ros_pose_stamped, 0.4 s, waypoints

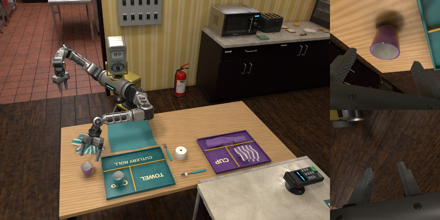R 345 -241 183, 0 0 -100, 99 16 0, 40. L 578 370 107, 51 16 -85, -31 95 0, 92. Base. Camera 1103 1322 1178, -63 -51 -58, -65 76 4
right_pose: {position: {x: 0.3448, y: -0.2411, z: 0.1826}, orientation: {x: 0.649, y: 0.761, z: 0.000, w: 0.002}}
right_gripper: {position: 0.0399}
left_pose: {position: {x: 0.5778, y: 0.3702, z: 0.1067}, orientation: {x: -0.150, y: 0.949, z: 0.043, w: 0.273}}
left_gripper: {position: 0.0920}
base: {forward: 0.0000, left: 0.0000, turn_left: 0.000}

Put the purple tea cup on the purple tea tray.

right_pose: {position: {x: 0.3449, y: -0.2410, z: 0.1826}, orientation: {x: 0.649, y: 0.761, z: 0.000, w: 0.002}}
left_pose: {position: {x: 0.6192, y: 0.3844, z: 0.0405}, orientation: {x: -0.148, y: 0.951, z: 0.042, w: 0.269}}
base: {forward: 0.0001, left: 0.0000, turn_left: 0.000}
